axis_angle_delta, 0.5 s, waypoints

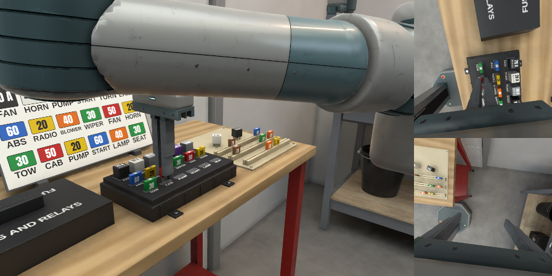R 412 -440 1155, 0 0 -100, 0 -100 0, 128. L 453 336 937, 0 0 -100, 100 2 0, 7. Base. Camera -34 766 1212, 62 -72 -31, -76 -65 1

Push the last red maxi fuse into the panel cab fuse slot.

right position: 0.0 0.0 0.0; rotation: 0.17 0.99 0.00 0.1
left position: -0.1 0.0 -2.4; gripper: 0.0
base: 0.0 0.0 0.0
